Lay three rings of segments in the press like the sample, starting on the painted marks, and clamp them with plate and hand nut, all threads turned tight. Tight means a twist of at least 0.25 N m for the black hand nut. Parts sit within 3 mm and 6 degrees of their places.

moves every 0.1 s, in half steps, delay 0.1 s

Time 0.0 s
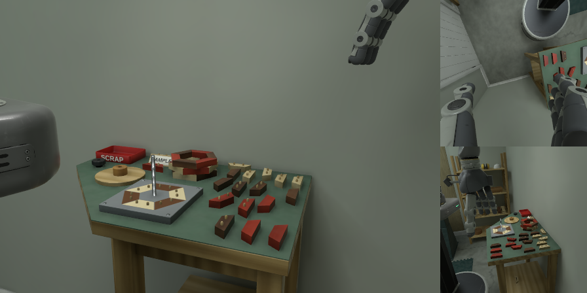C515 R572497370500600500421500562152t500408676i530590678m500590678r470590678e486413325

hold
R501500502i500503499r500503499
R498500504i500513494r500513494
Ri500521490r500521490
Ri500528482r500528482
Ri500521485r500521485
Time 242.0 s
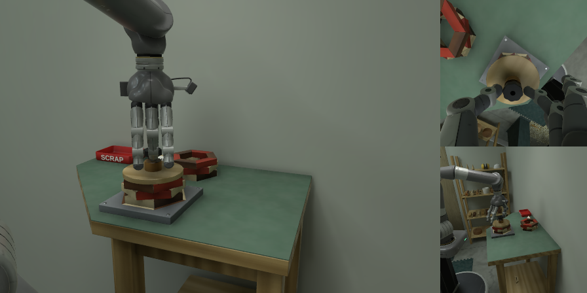C515 R461552438500600500529500404043t500465675i530603673m500531678r470597676e430466345

R500498500500406500500i500511492r500516490
R501498502500406500500i500514490m500501500r500519488
R501500502500408500500i500509493r500517488
R500500500500406500500i500509492r500511492
R500500500500406500500i500508493r500507494
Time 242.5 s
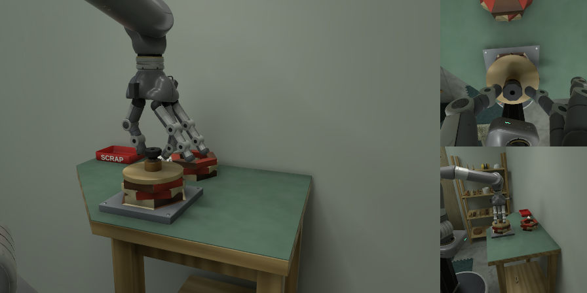C515 R461552438500600500593500464046t500464675i530617664m500533678r470617663e430466345

R500500500500406500500
R500500500500406500500r500502498
R498500501500406500500
R498500501500408500500r500501499
R500500500500408500500
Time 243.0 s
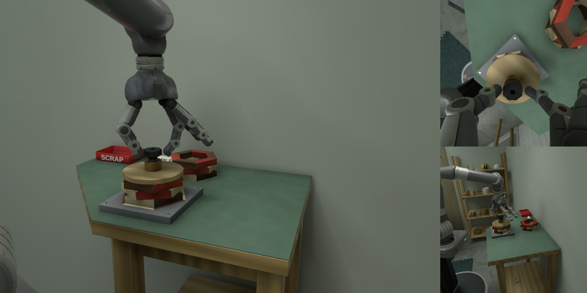C515 R461552438500600500586500552046t500464675i530624657m500534678r470624657e430466345

R500500500500406500500
R500500500500406500500
R500500500500406500500
R500498500500406500500
R499498498500406500500
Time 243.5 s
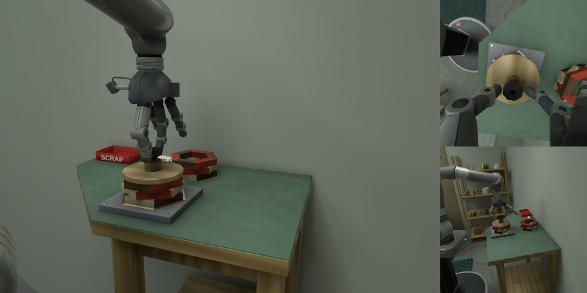C515 R461552438500600500512500599046t500464675i530624657m500534678r470625657e430466346

R499500498499406498500
R500500500499406498500
R500500500500408500500
R500500500500408500500
R499500498500406500500
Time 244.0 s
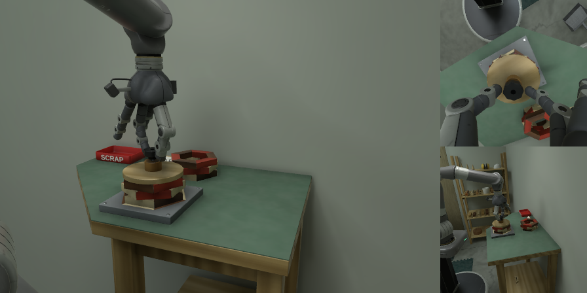C515 R461552438500600500429500571046t500464675i530624657m500534678r470625657e430466345

R499500498500406500500
R502500499500406500500
R502500499500406500500
R500500500500406500500
R499500498499416498500
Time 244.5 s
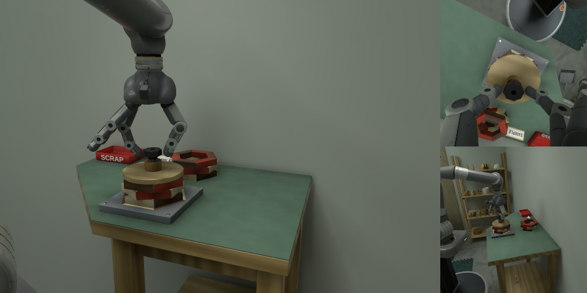C515 R461552438500600501401500487046t500464675i530624657m500534678r470625657e430466345

R499500498499452498500
R500500500500486500500
hold
hold
R500500500500506500500t500504500m500495500
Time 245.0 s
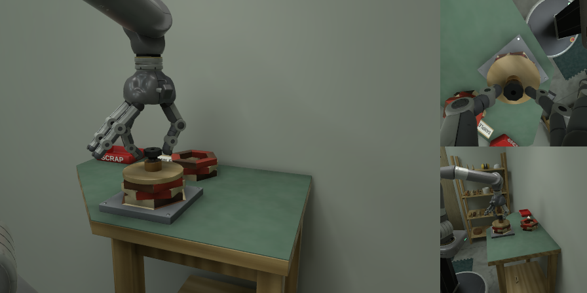C515 R461552438500600500414500450046t500464675i530624657m500534678r470625657e430466345

R500500500500514500500t500508500m500493500
R500500500500532500500t500503500i500499501m500494499r500499502
R500500500500550500500t500502500i500500499m500497500r500500501
R500500500500570500500m500498499
R500500500500588500500t500506499i500497502m500491498r500498502
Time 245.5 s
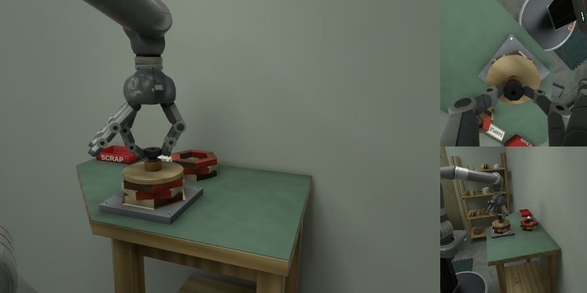C515 R461552438500600500404500472037t500468676i530624658m500529678r470625657e430466345

R500500500500596500500t500511497i500495504m500483495r500493506
R501500502500596500500t500513497i500494505m500480494
R501500502501596502500i500492506r500492506
R501498502503596500500i500492506r500492506
R501498502502596499500i500492505r500492506
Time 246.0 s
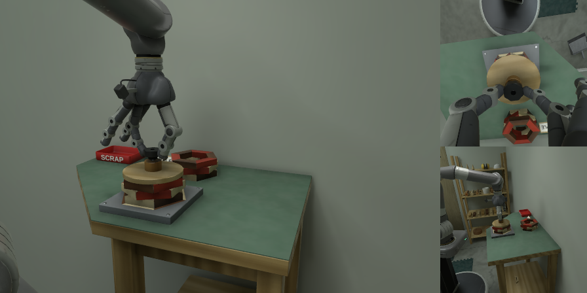C515 R461552438500600500418500557034t500469675i530618662m500527678r470617663e430466345

R501500502500596500500i500492505r500492505
R503500500500596500500t500512496i500492505r500492505
R503500500500596500500i500494504r500493504
R503500500501596502500i500494504r500492504
R503498500501596502500i500494504r500493504
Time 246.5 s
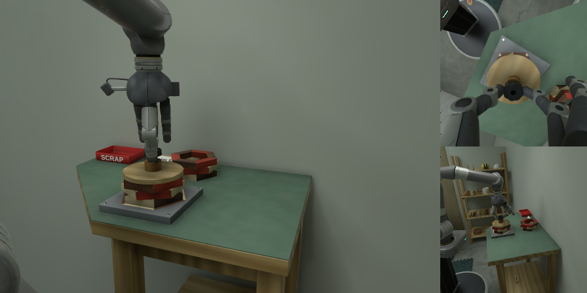C515 R461552438501600500496500600034t500469675i530606669m500527678r470606671e430466346

R503498500500596500500i500494504r500494503
R503500500500596500500i500493504r500494503
R503500500502596499500i500493504r500496502
R504498499502596499500
R503498497500596500500
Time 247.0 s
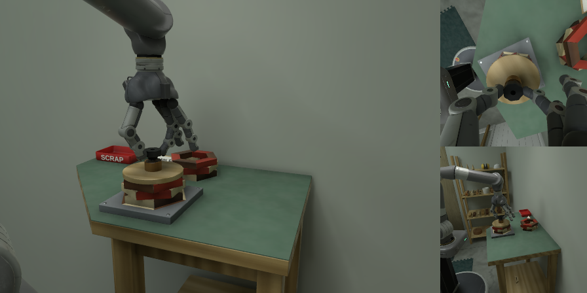C515 R461552438500600500578500563034t500469675i530598675m500527678r470597676e430466346

R502500499500596500500
R502500499500596500500
R502498499500596500500
R502500499500596500500
R502500499502596499500
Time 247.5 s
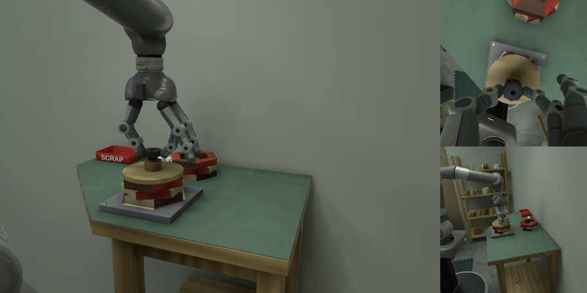C515 R461552438500600500597500476034t500469675i530595677m500526678r470596676e430466346

R502498499502596499500
R502500499500596500500
R502500499500596500500
R502498499500598500500
R502500499500596500500
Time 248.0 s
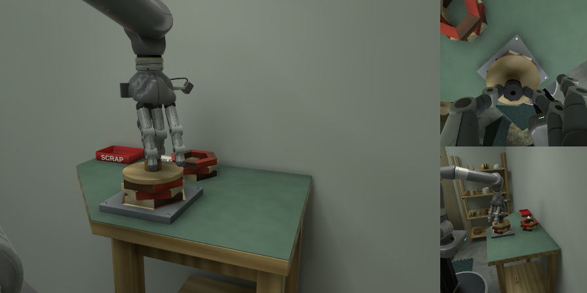C515 R461552438500600500539500408034t500469675i530595677m500527678r470596676e429466345

R500500500500596500500
R500498500500596500500
R500500500500570500500
R502500499500530500500
hold
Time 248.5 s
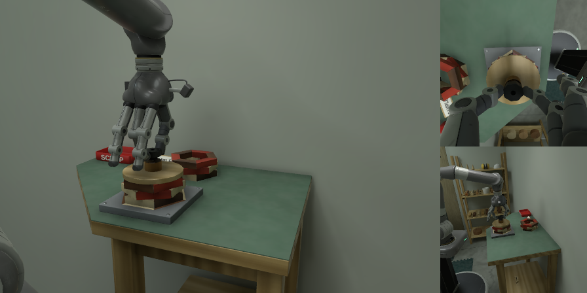C515 R461552438500600500456500410034t500469675i530595677m500527678r470596676e429466346

hold
R502498499502494499500t500509498m500487496r500499500
R502498499502486499500t500503499m500496499r500499500
R502500499500468500500t500499500m500501500r500501500
R502500499500450500500t500498500m500502500r500501500
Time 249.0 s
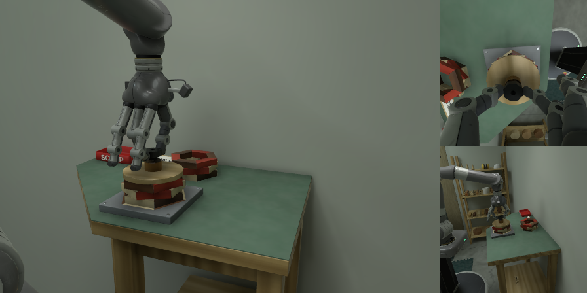C515 R461552438501600501458501409035t500469675i530595677m500527678r470595676e429466345

R500500500500428500500t500496500m500503500
R500500500500412500500t500496500m500504500
R500500500500406500500t500496500m500503500
R500500500500406500500t500499500i500502499m500503500r500501499
R500500500499406498500i500516491m500502500r500515492
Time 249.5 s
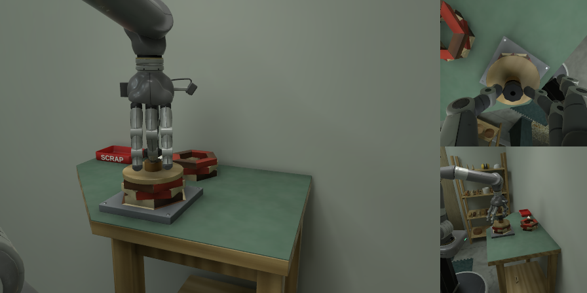C515 R461552438500600501527501404043t500465675i530595677m500531678r470596676e429466345

R501500502499406498500i500521488m500502500r500517490
R500498500500406500500i500521487r500516490
R500498500500406500500t500499500i500515489r500508494
R500500500500406500500i500510492r500508494
R501500502498406501500i500507494r500516487
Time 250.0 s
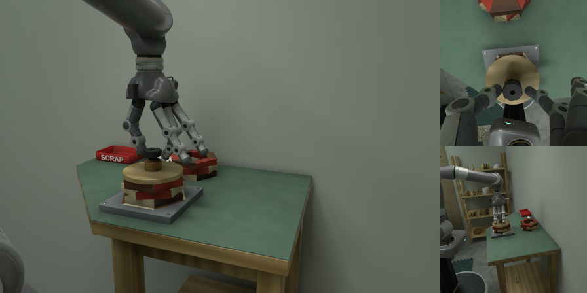C515 R461552438501600500593499462046t500464675i530617663m500534678r470610669e429466345

R500500500498406501500
R500500500500406500500i500502498r500510492
R498500501500406500500
R498500501500406500500i500501499
R500500500500406500500
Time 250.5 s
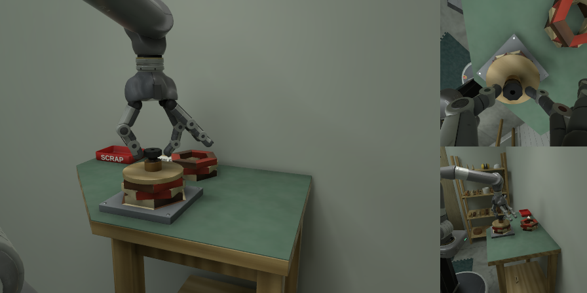C515 R461552438500600500587500550047t500463676i530624658m500534678r470624657e430466346

R500498500500406500500
R500498500500406500500
R500500500500406500500
R499500498500406500500
R499500498500406500500
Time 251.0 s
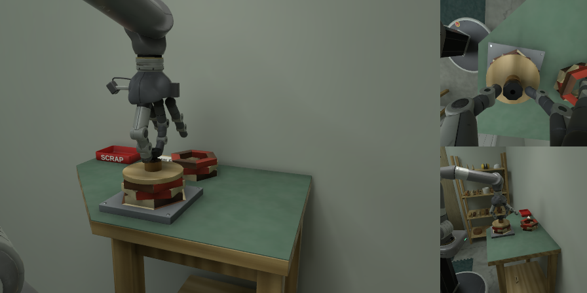C515 R461552438500600500514500599047t500463676i530624657m500534678r470625657e430466346

R500500500499406498500
R500500500499408498500
R500500500500408500500
R499500498500406500500
R499500498500406500500
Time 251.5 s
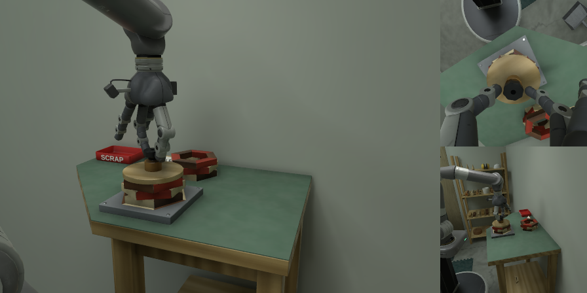C515 R461552438500600500431500572047t500463676i530624657m500534678r470625657e430466346

R499500498500406500500
R502500499500406500500
R502500499499406498500
R502500499499406498500
R500500500500416500500
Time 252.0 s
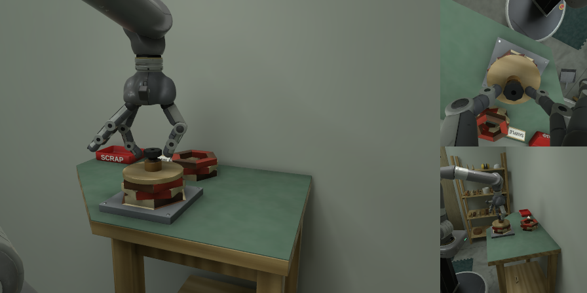C515 R461552438500600500401500489047t500463676i530624657m500534678r470625657e429466345

R500500500500452500500
R500500500500484500500
hold
hold
R500500500500508500500t500504500m500495500
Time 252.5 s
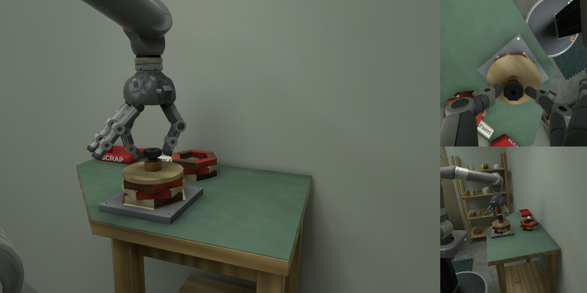C515 R461552438500600500413500450047t500463676i530624657m500534678r470625657e429466345

R500500500500516500500t500511500m500489500
R500500500500532500500t500503500i500499501m500495499r500499501
R500500500500550500500t500502500i500501500m500498500r500499500
R500500500500570500500t500502499i500500501m500495498
R500500500500588500500t500507498i500495504m500487496r500495504
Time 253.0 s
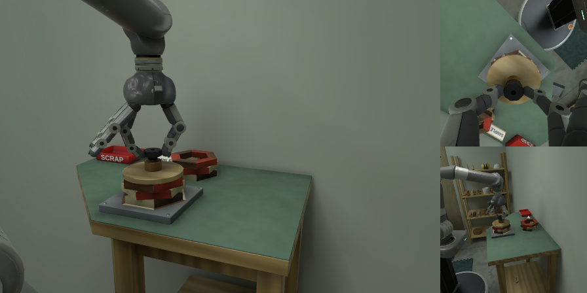C515 R461552438500600500404500473038t500468676i530624657m500529678r470624657e429466345

R500500500500594500500t500512497i500492507m500480494r500494505
R501498502500596500500t500513497i500492506m500479494r500493506
R501498502501596502500i500492506m500480494r500492506
R501498502501596502500i500492506r500492506
R501498502500596500500i500492505r500492505
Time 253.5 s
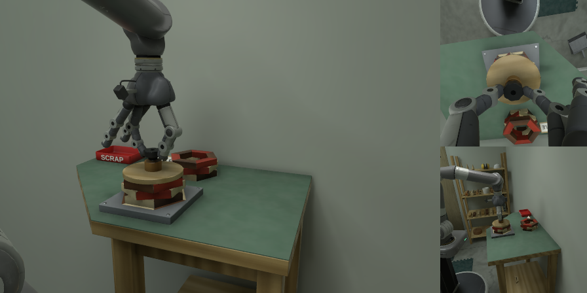C515 R461552438500600500418500557035t500469676i530615664m500527678r470617663e429466346

R501500502500596500500i500492505r500492505
R503500500502596499500i500492505r500492505
R503498500502596499500i500492505m500481494r500492505
R503498500500596500500i500492505r500492504
R503500500501596502500r500492504
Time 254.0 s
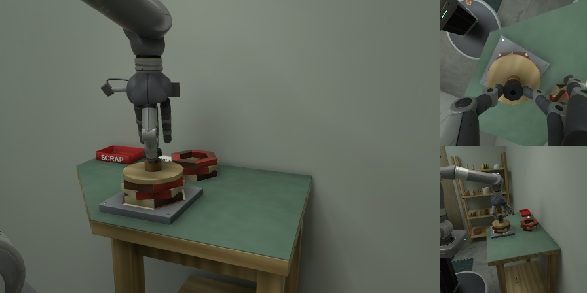C515 R461552438501600500497500600035t500469676i530604672m500527678r470605671e429466346

R503500500501596502500i500496502r500492504
R503498500500596500500
R503500500500596500500
R502500499502596499500
R502500499502596499500t500513496i500499500m500482494
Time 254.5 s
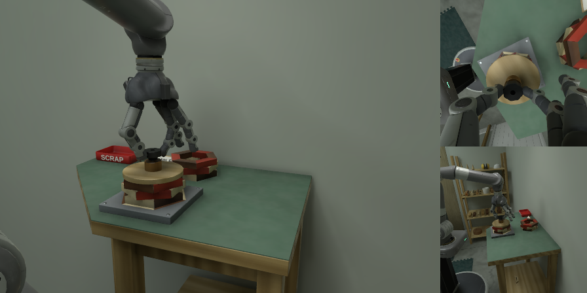C515 R461552438500600500578500562035t500469676i530598675m500526678r470595676e430466346

R502500499500596500500
R502500499500596500500
R502500499500596500500i500498501
R502500499500596500500
R502500499500596500500
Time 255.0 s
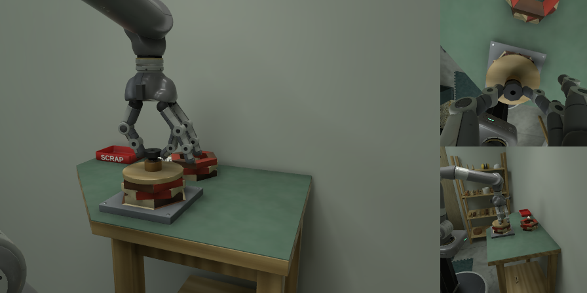C515 R461552438500600500597500475035t500469676i530596676m500527678r470594676e429466346

R502500499502596499500
R502500499502596499500
R502500499500596500500
R502500499500596500500
R502500499500596500500
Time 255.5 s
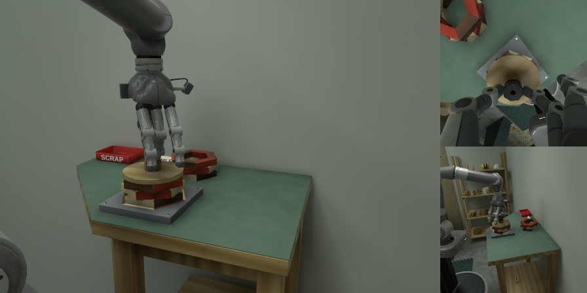C515 R461552438500600500538500408035t500469676i530595677m500527678r470594676e429466345

R500500500500596500500
R500500500500596500500
R502500499500570500500
R502500499500532500500
hold
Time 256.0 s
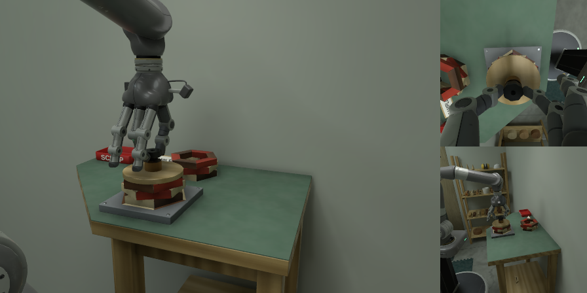C515 R461552438500600500456500410035t500469676i530595677m500527678r470594676e429466345

hold
R502498499500492500500t500509497m500487496
R502498499500484500500t500503499m500496499
R502500499500468500500t500499500m500501500
R502500499500450500500t500498500m500502500
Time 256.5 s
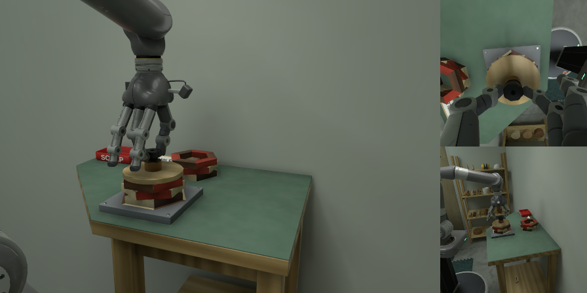C515 R461552438500600500457500410035t500469676i530595677m500527678r470594676e429466345

R500500500500428500500t500496500m500503500
R500500500500410500500t500495500m500504500
R500500500500404500500
R500500500500404500500t500499500i500502499m500503500r500502499
R500500500500404500500i500515492m500503500r500514493
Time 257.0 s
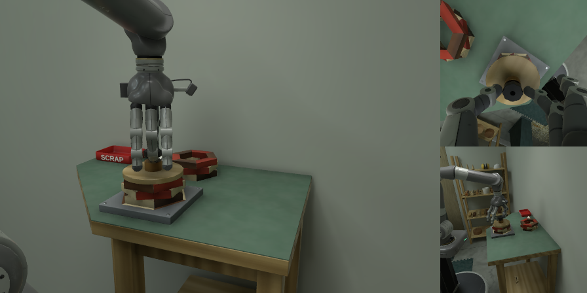C515 R461552437500600500527500404044t500464676i530595677m500531678r470594676e429466345

R501500502500404500500i500520488r500520489
R501498502500404500500i500520487r500520488
R500498500500404500500i500516489r500516489
R500500500500404500500i500512491r500512491
R500500500500404500500r500508493
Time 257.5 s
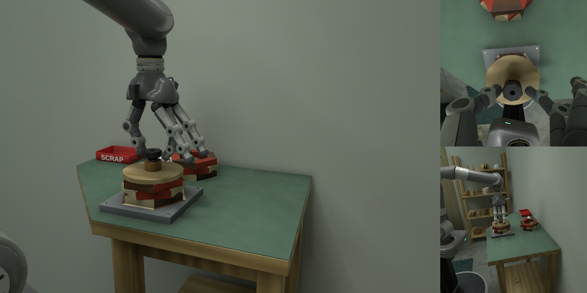C515 R461552438500600500593500464047t500464676i530617663m500534678r470616664e429466346

R500500500500404500500i500503497
R500500500500404500500
R500500500500404500500i500502498r500503497
R500500500500404500500i500504496r500503497
R498500501502404499500r500503497
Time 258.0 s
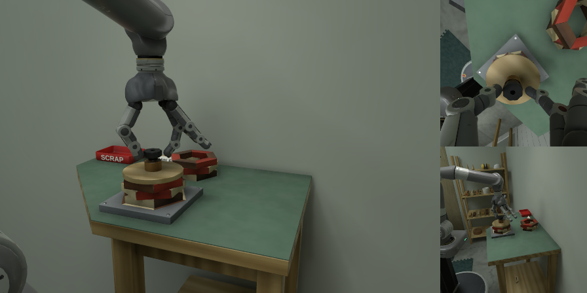C515 R461552438500600500585500553047t500464676i530621660m500534678r470619662e429466346

R498500501502404499500
R500498500499404498500r500503497
R500500500499406498500i500503497r500503497
R500500500500406500500r500503497
R499500498500404500500
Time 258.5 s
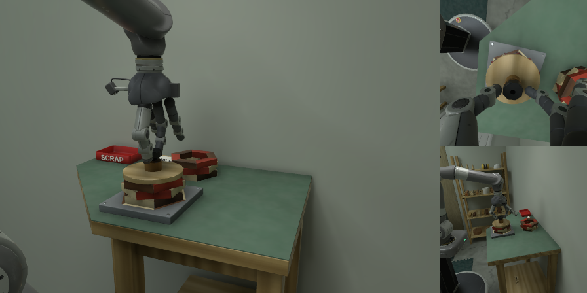C515 R461552438501600500508500600047t500464676i530622660m500534678r470617664e429466346

R499500498500404500500r500505496
R500500500499404498500r500506495
R500500500499404498500i500503497
R499500498500404500500r500505496
R500500497500404500500r500505496
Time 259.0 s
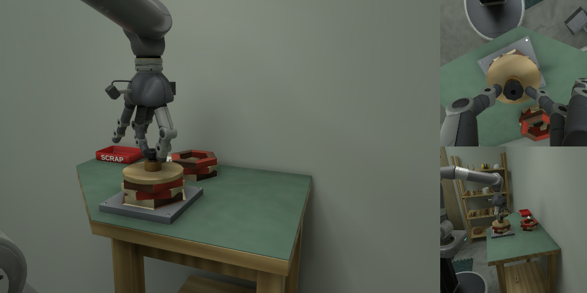C515 R461552438501600501425500566047t500464676i530621661m500534678r470618663e429466346

R502498499499404498500i500503497r500505496
R500500500499404498500r500504497
R500500500500404500500i500503497
R500500497500406500500i500503497
R502500499500430500500i500503497
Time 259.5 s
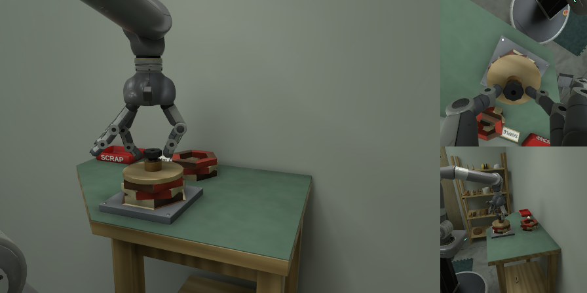C515 R461552438500600501402500479047t500464676i530619662m500534678r470624658e429466345

R500500500499470498500i500506494
R500500500499494498500
hold
Rm500499500
R500500500500504500500t500509500m500490500
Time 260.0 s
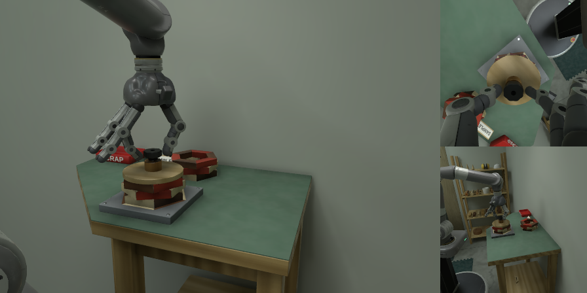C515 R461552438501600500414501450047t500464676i530618662m500534678r470624658e429466345

R500500500501510502500t500502500i500506495m500496499
R500500500501524502500t500506499i500503497m500490498r500498501
R500500500500542500500t500501500i500505495m500499500r500501499
R498500501500564500500t500505499i500502498m500491498r500500499
R501500502500582500500t500510498i500494505m500485496r500499501
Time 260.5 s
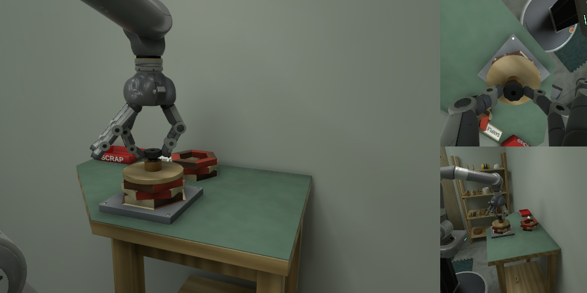C515 R461552438500600501406501467037t500468676i530621660m500528678r470620661e429466345

R501500502500592500500t500513496m500480493r500495504
R501500502500596500500r500493506
R501498502500598500500t500512496i500492506m500480493r500492506
R501498502501596502500i500492506m500480494r500493505
R501498502501596502500i500492505r500495503
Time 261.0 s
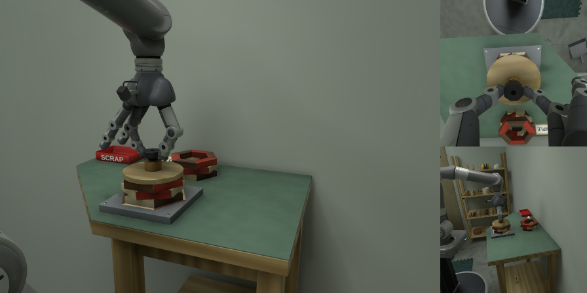C515 R461553438501600500414501551034t500470675i530615665m500527678r470614666e429466346

R501498502500596500500i500492505
R501500502500596500500
R503498500500596500500i500493504r500503498
R503498500500596500500
R503500500502596499500
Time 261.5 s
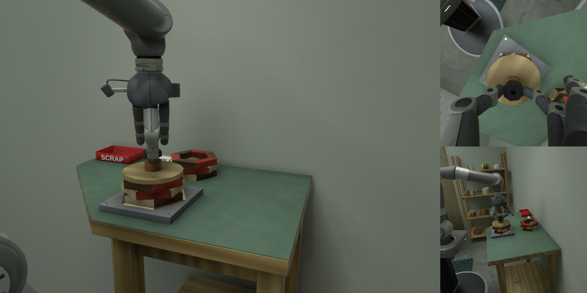C515 R461553438500600500489500599034t500469675i530605672m500527678r470603673e429466346

R503498500502596499500i500496502
R503498500500596500500
R503500500501596502500
R502500499501596502500i500497501
R502498499500596500500
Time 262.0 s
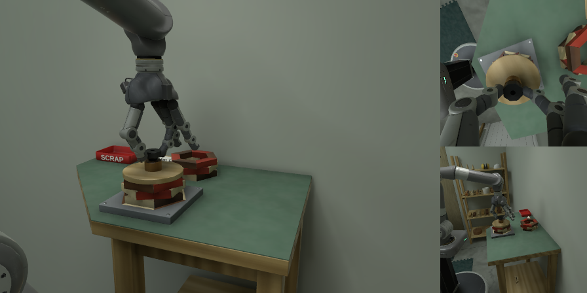C515 R461553438500600500573500569034t500469675i530599675m500526678r470604673e429466346

R502500499500596500500
R502500499500596500500i500498501m500482494
R502498499500596500500
R502500499500598500500
R502500499502598499500
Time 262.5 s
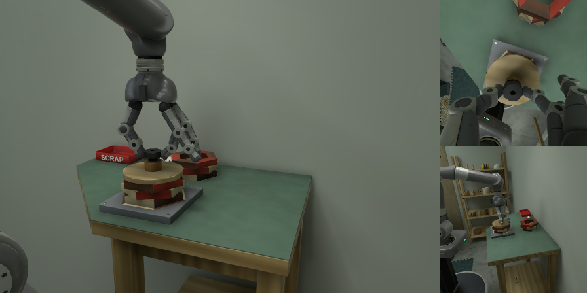C515 R461553438500600500599500483034t500469675i530595676m500526678r470604673e429466346

R502498499500596500500
R502498499500596500500
R502500499500596500500
R500500500500596500500
R500500500500596500500
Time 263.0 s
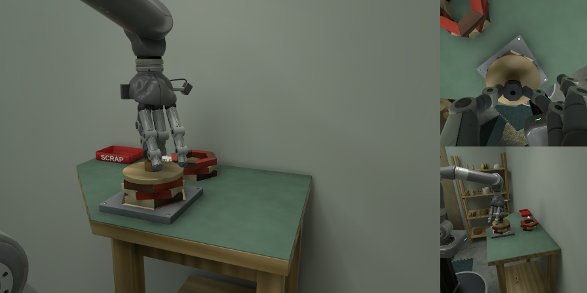C515 R461553438500600500545500411034t500469675i530595677m500526678r470604673e429466346

R500498500500596500500
R500498500500596500500
R500500500500584500500
R502500499502546499500
R502498499502514499500
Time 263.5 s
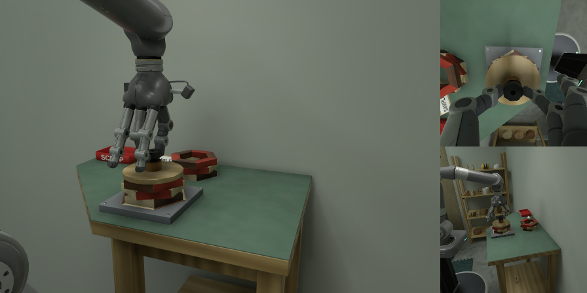C515 R461553438500600500459500409034t500469675i530595677m500526678r470604673e429466346

hold
hold
R503498500500492500500t500509498m500488496r500503498
R503500500500484500500t500502499m500497499r500501500
R502500499500468500500t500499500m500501500
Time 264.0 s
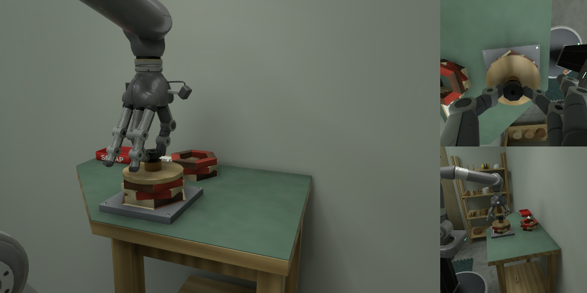C515 R461553438500600500455500411034t500469675i530595677m500526678r470604673e429466346

R502498499500448500500t500497500m500502500
R500498500500428500500t500496500m500503500
R500500500500412500500t500496500m500504500
R500502500500404500500t500496500i500504498m500505500r500501500
R500500500500404500500
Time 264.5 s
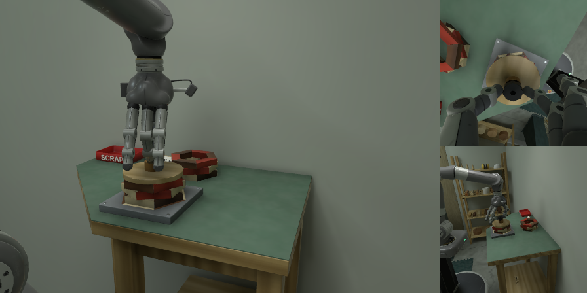C515 R461553438500600500509500400042t500465675i530595677m500530678r470604672e429466346

R500500500500404500500t500499500i500513493r500508494
R501500502500404500500t500501500i500517490r500512491
R501500502500404500500t500501500i500518488r500511492
R500500500500404500500i500516489r500517487
R500500500500404500500i500512491
